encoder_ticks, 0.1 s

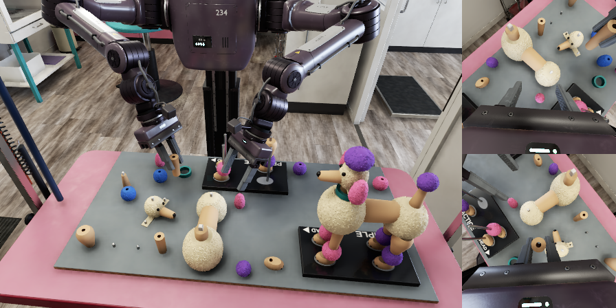R joints 108 33 -113 96 -50 11 -83, 564 -51 177, 21 36 -91, 86 -50 0, 23. L joints 104 43 -113 97 -46 7 -85, 585 110 156, 30 -38 -87, -79 -61 0, 68. Torso joints 762. Base. Camera 1154 152 703, -77 -7 -63, -9 100 0
3277,2422,762,3138,1478,2176,1108,23,3229,2535,762,3149,1525,2125,1080,68,762,0,0,2048

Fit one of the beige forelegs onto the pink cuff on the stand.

3293,2404,804,3224,1447,2140,1203,9,3180,2487,771,3051,1527,2057,1196,68,762,0,0,2048
